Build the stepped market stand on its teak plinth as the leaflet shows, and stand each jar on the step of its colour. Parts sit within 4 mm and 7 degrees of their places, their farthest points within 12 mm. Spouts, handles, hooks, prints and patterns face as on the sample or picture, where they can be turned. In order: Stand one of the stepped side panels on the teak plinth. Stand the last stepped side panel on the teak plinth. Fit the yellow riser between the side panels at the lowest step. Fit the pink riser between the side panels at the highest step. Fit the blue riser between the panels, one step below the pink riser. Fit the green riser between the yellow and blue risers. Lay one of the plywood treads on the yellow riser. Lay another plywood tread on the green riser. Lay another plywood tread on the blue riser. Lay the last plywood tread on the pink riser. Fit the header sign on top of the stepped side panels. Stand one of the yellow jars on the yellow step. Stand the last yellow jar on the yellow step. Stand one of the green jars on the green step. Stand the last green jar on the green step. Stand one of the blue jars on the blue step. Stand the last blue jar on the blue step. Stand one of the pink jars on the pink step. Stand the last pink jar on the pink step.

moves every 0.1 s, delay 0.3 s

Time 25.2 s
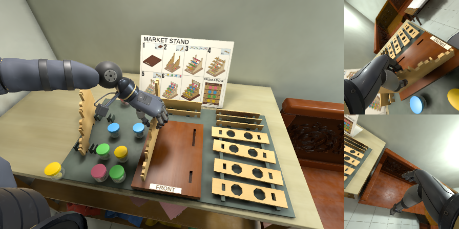C547 R640556273500600500537500593096t515488623i521606624m504606625r487607622l472604602e618521173 L485612350505599511402502520024t514474624i518435625m504435625r487435621l471433609e392544317 E522546

L500487500
L500477500
L500467499
L498462501
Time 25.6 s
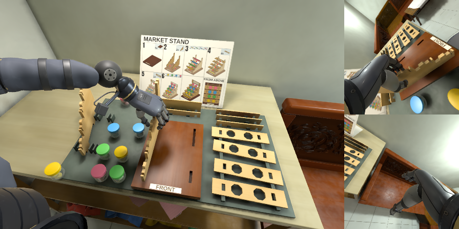C547 R640556273500600500537500593096t515488623i521606624m504606625r487607622l472604602e618521173 L485608350505599511402502520026t515474624i521433625m504433625r487433621l472430609e392543316 E522546

L493463505
L483468512499499500500
L472473520499497500500
L462480525497495500500
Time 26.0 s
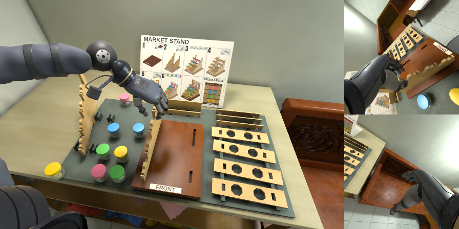C547 R640556273500600500537500593096t515488623i521606624m504606625r487607622l472604602e617521173 L483592351505599511402503520026t515474624i521433625m504432625r487432621l472430609e390541314 E522546

L456488527496493500500
L453494526495492500500
L452498525495492501500
L451501523496491501500e492504489
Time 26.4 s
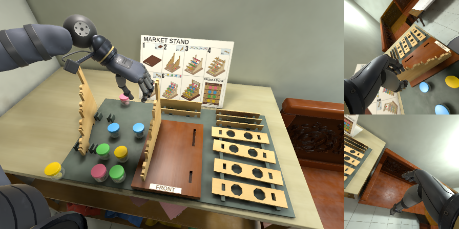C547 R640556273500600500537500593096t515488623i521606624m504606625r487607622l472604602e618521173 L468585360505600508401504513026t515474624i521433625m504432625r487432621l472430609e386543309 E522546

L450504520497490501500e492504489
L449506517498491502500
L448508515499491502500
L450511512499492502500
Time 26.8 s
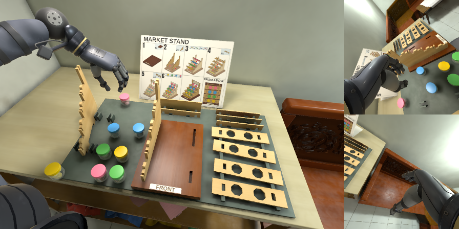C547 R640556273500600500537500593096t515488623i521606624m504606625r487607622l472604602e618521173 L447585369504600502400504500026t515474624i521433625m504432625r487432621l472430609e382545304 E522546

L452513508499493502500
L458515503500495502500
L466516500
L477516499500499501500
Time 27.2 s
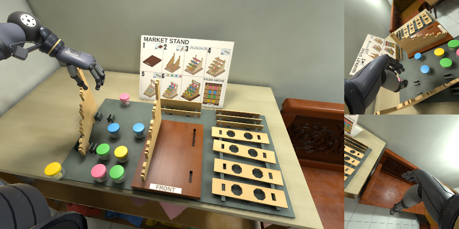C547 R640556273500600500537500593096t515488623i521606624m504606625r487607622l472604602e618521173 L425590374502600500401502488026t515474624i521433625m504432625r487432621l472430609e379549300 E522546

L489515499
L497510500
L500504500
hold
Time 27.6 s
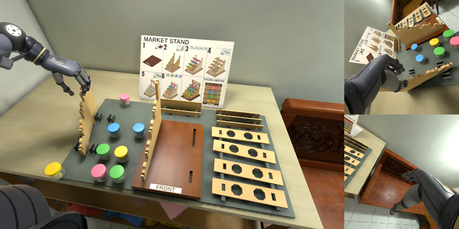C547 R640556273500600500537500593096t515488623i521606624m504606625r487607622l472604602e618521173 L414597374500600500401500485026t515474624i521433625m504432625r487432621l472430609e378551297 E522546

hold
L501504500
L501509501
L501514501
L500518501
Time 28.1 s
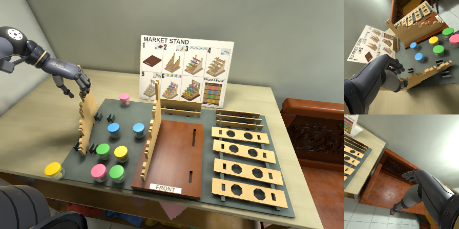C547 R640556273500600500537500593096t515488623i521606624m504606625r487607622l472604602e618521173 L414598374500600500401500485026t515474624i521433625m504432625r487432621l472430609e378551297 E522546

L500523500
L500525500
L500521500
L500514500
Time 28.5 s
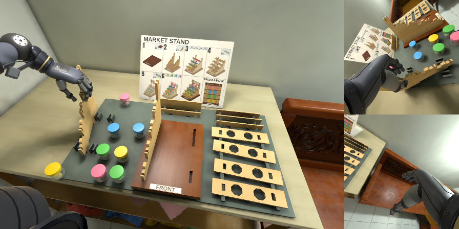C547 R640556273500600500537500593096t515488623i521606624m504606625r487607622l472604602e618521173 L415605375500600500401500485026t515474624i521433625m504432625r487432621l472430609e378552297 E522546

L500507500
hold
hold
hold
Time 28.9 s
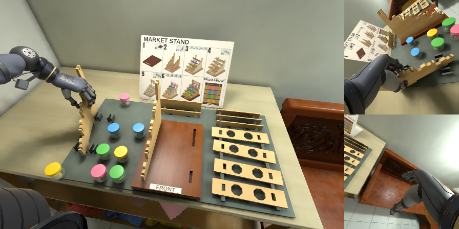C547 R640556273500600500537500593096t515488623i521606624m504606625r487607622l472604602e618521173 L415613374500600500401500485026t515474624i521433625m504432625r487432621l472430609e378552298 E522546

Lt500495500i500504500m500505500r500505500l500505500
hold
Lt500495500m500505500r500505500l500506500
Lt500496500i500504500m500505500r500505500l500506500
Lt500496500m500505500r500505500l500506500
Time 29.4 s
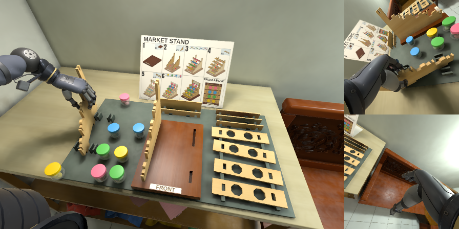C547 R640556273500600500537500593096t515488623i521606624m504606625r487607622l472604602e618521173 L415613375500600500401500485018t515470624i521436625m504437625r487437621l472434609e378552298 E522546

Lt500496500i500504500m500505500r500505500l500506500
Lt500496500i500504500m500505500r500505500l500506500
Lt500496500i500504500m500505500r500505500l500506500
Lt500501500i500504500m500500499r500501500
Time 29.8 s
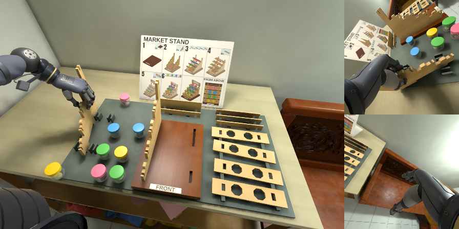C547 R640556273500600500537500593096t515488623i521606624m504606625r487607622l472604602e618521173 L415613375500600500401500485010t515466624i521440625m504442625r487442622l472441609e378552298 E522546

Lt500500499i500504500m500499499
Li500504500
Lt500496499i500500499r501501500
Lt501489497i500503498m500502499
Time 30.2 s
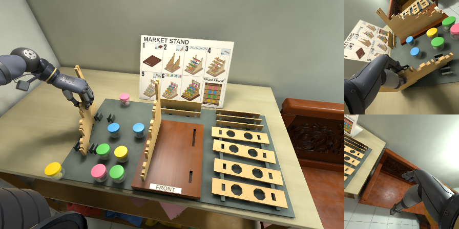C547 R640556273500600500537500593096t515488623i521606624m504606625r487607622l472604602e618521173 L415613375500600500401500485008t515467625i521444626m504443625r487444622l472446609e378552298 E522546

Lt501482494i499507497m500504498r500502499
Lt502479492i499510496m500505498r500503499l501501499
Lt501481493i499511496l501502499
hold
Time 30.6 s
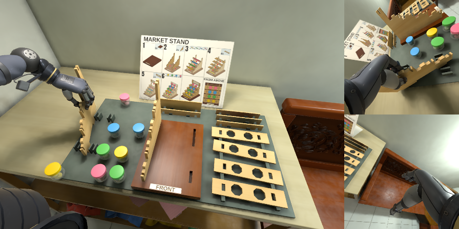C547 R640556273500600500537500593096t515488623i521606624m504606625r487607622l472604602e618521173 L415613375500600500401500485004t516463624i521444625m504444624r487445622l472446609e378552298 E522546

Lr501503499l500501500
hold
L500499500
L500492500
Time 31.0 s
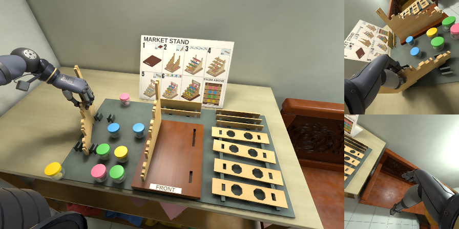C547 R640556273500600500537500593096t515488623i521606624m504606625r487607622l472604602e618521173 L415613375500600500401500485004t516463624i521444625m504445624r488446622l472447609e378552298 E522546

L500483500
L501472499
L504463499
L511455499500501501500
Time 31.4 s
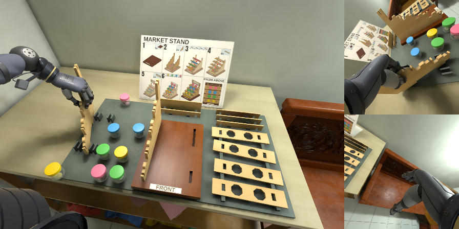C547 R640556273500600500537500593096t515488623i521606624m504606625r487607622l472604602e618521173 L415608374500600500401500485004t516463624i521444625m504445624r488446622l472447609e378552298 E522546

L519452499
L526452498500502501500
L531454497501503501500
L534457496501503502500e508485510
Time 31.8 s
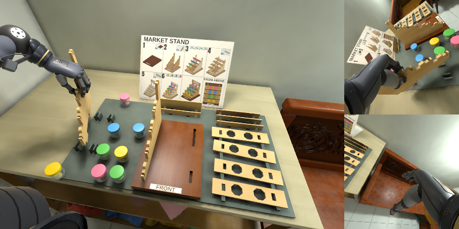C547 R640556273500600500537500593096t515488623i521606624m504606625r487607622l472604602e618521173 L419592374499600501401499486004t516463624i521444625m504445624r488446621l472448609e378550298 E522546

L537460495501504502500e510481513
L540462494501504502500
L542466493501504502500
L544468492501505502500
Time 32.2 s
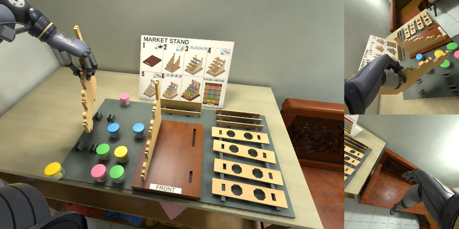C547 R640556273500600500537500593096t515488623i521606624m504606625r487607622l472604602e618521173 L433573373497600502400497491004t516463624i521444625m504445624r488446621l472448609e382544303 E522546

L545471491500505502500t500483493i499512495r500502499
L547474490500505502500
L548477489501505502500e522476516
L550481487501505502500e524477516
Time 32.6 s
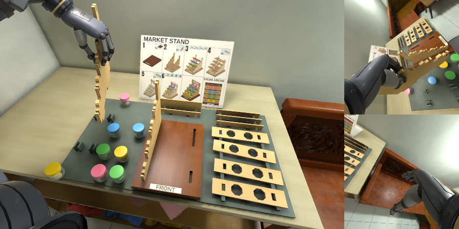C547 R640556273500600500537500593096t515488623i521606624m504606625r487607622l472604602e618521173 L452559370494600503400494498004t516463624i520444625m504445624r488446621l472448609e389536310 E522546

L551485486500505503500e526477515
L551491485500505503500
L552495485500504502500
L551501483500504502500
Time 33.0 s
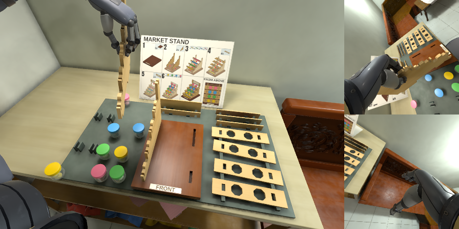C547 R640556273500600500537500593096t515488623i521606624m504606625r487607622l472604602e618521173 L476551364489599505401489506004t515463624i520444625m504445624r488447621l473448609e399526317 E522546

L550507482500505503500
L549514482500505503500
L546520482499505503500e532491512
L542527482499504503500t499483494m501504498
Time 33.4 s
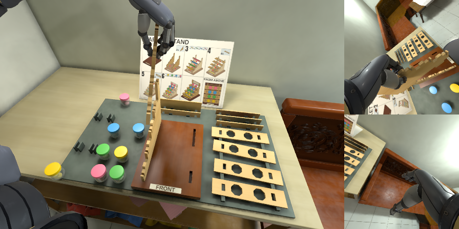C547 R640556273500600500537500593096t515488623i521606624m504606625r487607622l472604602e618521173 L495552358486599505402485512004t515463624i520444625m504445624r488447621l473448609e412519324 E522546

L538533483499504503500
L533539484499504502500
L528543486499504502500
L522547488499504502500
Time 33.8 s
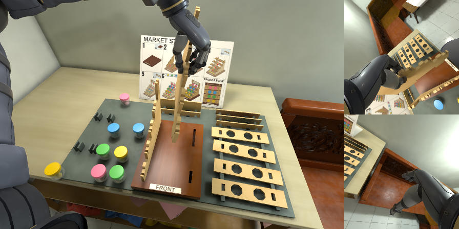C547 R640556273500600500537500593096t515488623i521606624m504606625r487607622l472604602e617521173 L515565349480598505404480520004t515463624i520444625m505445624r488447621l473448609e426517330 E522546

L518549489500504502500
L513549492500503502500
L509547494
L505541496
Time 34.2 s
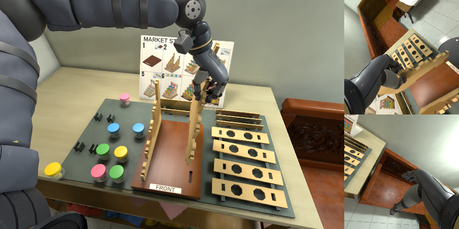C547 R640556273500600500537500593096t515488623i521606624m504606625r487607622l472604602e618521173 L525586344477597505406476526004t515463624i520444625m505445624r488447621l473448609e436522335 E522546

L502534498500500500500
L500525500
L500517500
L500508500
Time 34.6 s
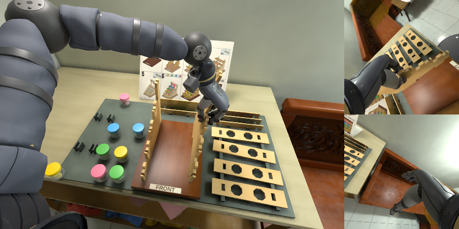C547 R640556273500600500537500593096t515488623i521606624m504606625r487607622l472604602e618521173 L527601343476597505407476526004t515463624i520444625m505445624r488447621l473448609e441529338 E522546

hold
hold
hold
hold
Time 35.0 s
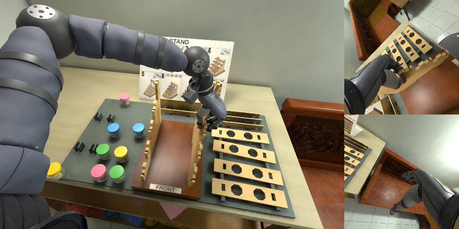C547 R640556273500600500537500593096t515488623i521606624m504606625r487607622l472604602e618521173 L527606343476597505407476526004t515463624i520444625m505445624r488447621l473448609e441531339 E522546

L501501500
L502503501500499501500
L502504501500498501500e505498500
Le502496499
L500501500
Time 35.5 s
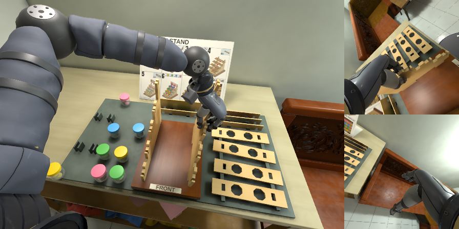C547 R640556273500600500537500593096t515488623i521606624m504606625r487607622l472604602e618521173 L527607343476597505407476526004t515463624i520444625m505445624r488447621l473448609e442532339 E522546

L500500499500499500500
L501501500500498500500
L501501500501497500500
hold
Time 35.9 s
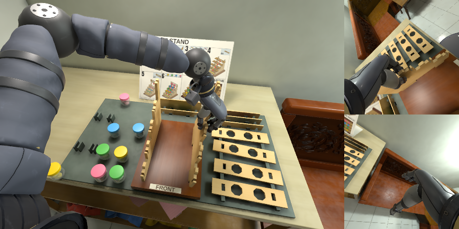C547 R640556273500600500537500593096t515488623i521606624m504606625r487607622l472604602e618521173 L527608343475597504406475524004t515463624i520444625m505445624r488447621l473448609e443531339 E522546

L501500500500500500500
L502500499500502500500
L503501499499504499500
L500501500499503498500
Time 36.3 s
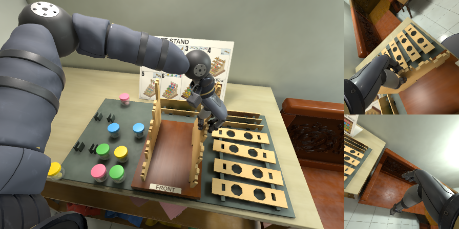C547 R640556273500600500537500593096t515488623i521606624m504606625r487607622l472604602e618521173 L528608343475597504406475522004t515464624i520444625m505445624r488446621l472448609e443530339 E522546

L496500501499501496500
L491499502498500493500
L486500503498499490500
L484502503498499488500
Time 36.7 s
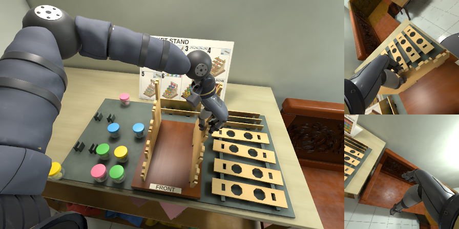C547 R640556273500600500537500593096t515488623i521606624m504606625r487607622l472604602e617521173 L528609343478597504406478526004t515463624i520444625m505445624r488446621l472448609e442532339 E522546

L485503502498500489500
L489505501498500492500
L494508500499500495500
L497509499499501497500
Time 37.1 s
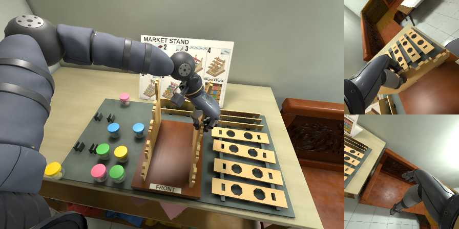C547 R640556273500600500537500593096t515488623i521606624m504606625r487607622l472604602e618521173 L523609345494600501403494525004t515463624i520444625m505445624r488446621l472448609e429538338 E522546

L499509499t502483494r500501499
hold
hold
hold
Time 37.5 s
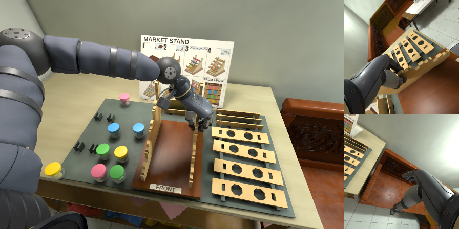C547 R640556273500600500537500593096t515488623i521606624m504606625r487607622l472604602e618521173 L521611345500600500403500526004t514463624i520444625m505445624r488447621l473448609e425541337 E522546

L499505499500500501500t502480493i501513495m500505498
L500504499502500500500t502477491i500515494m500506498
L499504498502500499500t503476491
L499505498502500499500t502476490i499514494
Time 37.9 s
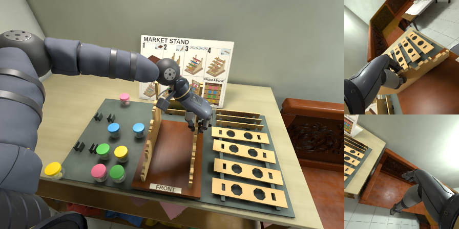C547 R640556273500600500537500593096t515488623i521606624m504606625r487607622l472604602e618521173 L522611345500600500403500526004t514464624i520444625m505445624r488446621l473448609e425542337 E522546

L499505498502500500500m500506497
hold
hold
hold
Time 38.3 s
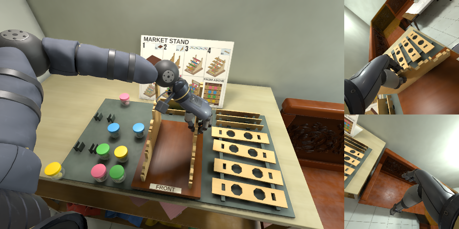C547 R640556273500600500537500593096t515488623i521606624m504606625r487607622l472604602e618521173 L522611345502600504403501525003t515463624i521444625m504445624r488446621l473448609e424541337 E522546

L500502499500500500500t501488496i499507497m500503499
L500500500t500501500i500501500m500501500r500501500
L500499500t500501500i500499500m500498500r500498500l500498500
Lt500502500i500497500m500497500r500497500l500497500
Lt500503500i500496500m500496500r500495500l500495500
Lt500507500i500492500m500492500r500491500l498489500
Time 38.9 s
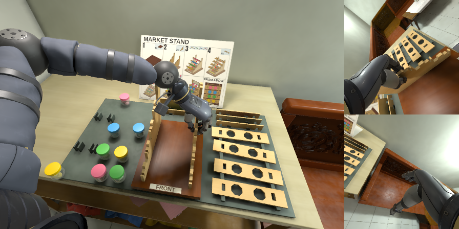C547 R640556273500600500537500593096t515488623i521606624m504606625r487607622l472604602e618521173 L521611345502600505403500525007t515466624i522443625m504445625r488446621l473447609e423541336 E522546

Lt500508500i500492500m500491500r500490500l500490500
Lt500505500r500492501l500492500
Lm500496501l501493500
hold
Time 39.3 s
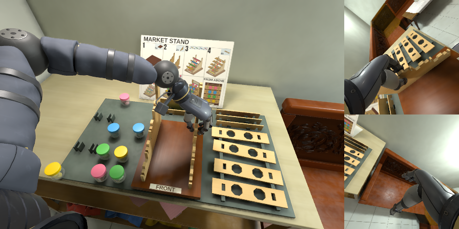C547 R640556273500600500537500593096t515488623i521606624m504606625r487607622l472604602e618521173 L521611344502600505403500525017t515470624i522437625m504438624r488439621l472439609e424541336 E522546

L500493500i499499500r500499500
L500483500
L499474500
L499469500
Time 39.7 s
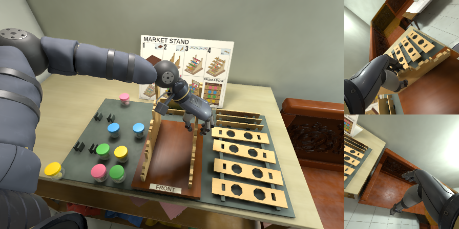C547 R640556273500600500537500593096t515488623i521606624m504606625r487607622l472604602e618521173 L521611344501600505403500525026t515474624i522433625m504433625r488433622l473431609e424540336 E522546

L500472499
L500480500
L500488500
hold
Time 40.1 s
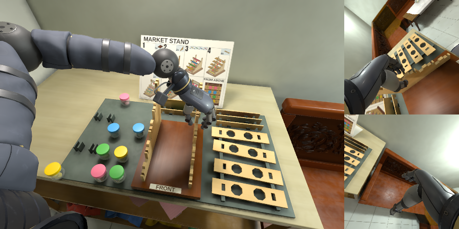C547 R640556273500600500537500593096t515488623i521606624m504606625r487607622l472604602e618521173 L521600345502600505403500525026t515474624i521433625m504433625r488432622l473430609e422536335 E522546

hold
hold
Lt500501500i500498501m500499500
Lt500510502i501487503m500493502r500506497l500502500
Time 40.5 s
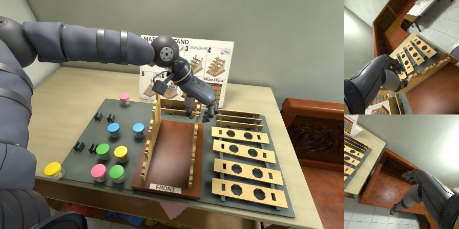C547 R640556273500600500537500593096t515488623i521606624m504606625r487607622l472604602e618521173 L521596344501600505403500525026t515474624i521433625m504433625r488432622l473430609e422534335 E522546

Lt500524502i502474502m501480502r501522483l503515494
Lt500532499i502471499m502469500r502526465l507530477
Lt500528496i502476496m502470498r503519452l506528459
Lr501506465l503514462
Lt500507498l500500479
